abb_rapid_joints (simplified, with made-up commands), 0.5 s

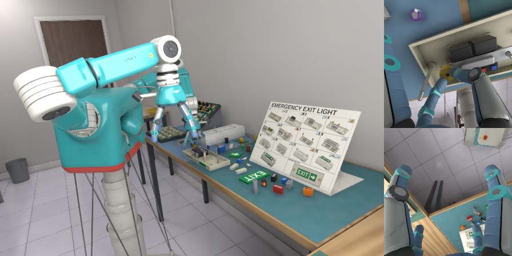R joints 96 95 -69 111 114 -101 -10, 382 -395 311, 0 1 -100, 64 77 1, 126, tips 0 -73 123, 72 0 123, 0 72 123, -72 0 123. L joints 109 63 -122 126 -88 50 45, 366 245 69, -1 1 -100, 86 -51 -1, 10, tips 0 13 123, 96 0 109, 0 -11 122, -96 0 109. Torso joints 376. Base. Camera 501 -1068 486, -10 96 -25, 99 8 -11
T_ROB_R: MoveAbsJ [96.1,94.7,-69.3,110.6,113.9,-100.9,-10.5], v10, fine, tool0;
T_ROB_R: g_MoveTo 126.1;
T_ROB_R: Set_thumb [0.0,-72.6,123.2];
T_ROB_R: Set_index [72.4,0.0,123.3];
T_ROB_R: Set_middle [0.0,72.4,123.3];
T_ROB_R: Set_ring [-72.4,0.0,123.3];
T_ROB_L: MoveAbsJ [109.3,62.6,-122.4,125.7,-87.7,50.3,45.2], v10, fine, tool0;
T_ROB_L: g_MoveTo 10.3;
T_ROB_L: Set_thumb [0.0,12.6,123.2];
T_ROB_L: Set_index [96.3,0.0,108.5];
T_ROB_L: Set_middle [0.0,-11.1,122.4];
T_ROB_L: Set_ring [-96.1,0.0,108.7];
Set_torso [376.2];
Set_base [0.0,0.0,0.0];

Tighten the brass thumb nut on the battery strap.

T_ROB_R: MoveAbsJ [96.1,94.8,-69.3,110.6,113.9,-100.9,-10.5], v10, fine, tool0;
T_ROB_L: MoveAbsJ [110.9,63.3,-123.2,125.9,-85.8,50.1,76.1], v20, fine, tool0;
T_ROB_L: g_MoveTo 17.1;
T_ROB_L: Set_thumb [0.0,12.6,123.8];
T_ROB_L: Set_index [96.5,0.0,108.6];
T_ROB_L: Set_middle [0.0,-17.1,125.4];
T_ROB_L: Set_ring [-95.8,0.0,109.0];
